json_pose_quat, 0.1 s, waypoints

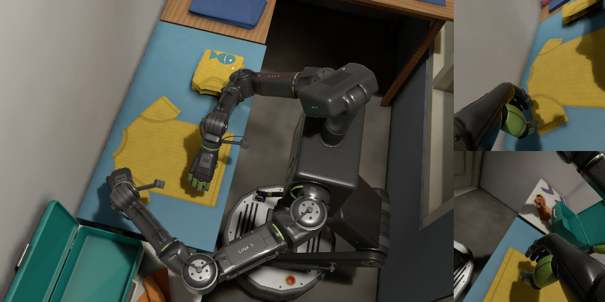R 341 83 859, -1 -1 -100, 10 100 -1, 29, tips 15 25 124, 21 69 125, 4 69 125, -12 69 122, -28 72 109. L 578 178 873, 1 -1 -100, -55 83 -1, 29, tips 15 -25 124, 21 -69 125, 4 -69 125, -12 -70 122, -28 -71 109. Base. Camera 238 673 2234, 4 -46 -89, -97 -22 7
{"right": {"position": [0.341, 0.083, 0.859], "rotation": [0.004, -0.048, -0.999, 0.004], "gripper": 0.029, "thumb": [0.015, 0.025, 0.124], "index": [0.021, 0.069, 0.125], "middle": [0.004, 0.069, 0.125], "ring": [-0.012, 0.069, 0.122], "little": [-0.028, 0.072, 0.109]}, "left": {"position": [0.578, 0.178, 0.873], "rotation": [0.003, -0.289, 0.957, -0.005], "gripper": 0.029, "thumb": [0.015, -0.025, 0.124], "index": [0.021, -0.069, 0.125], "middle": [0.004, -0.069, 0.125], "ring": [-0.012, -0.070, 0.122], "little": [-0.028, -0.071, 0.109]}, "base": [0.000, 0.000, 0.000]}

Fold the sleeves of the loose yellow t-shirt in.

{"right": {"position": [0.328, 0.115, 0.851], "rotation": [0.004, -0.010, -1.000, 0.002], "thumb": [0.015, 0.025, 0.125]}, "left": {"position": [0.583, 0.186, 0.859], "rotation": [0.001, -0.265, 0.964, -0.005], "index": [0.021, -0.068, 0.126]}}
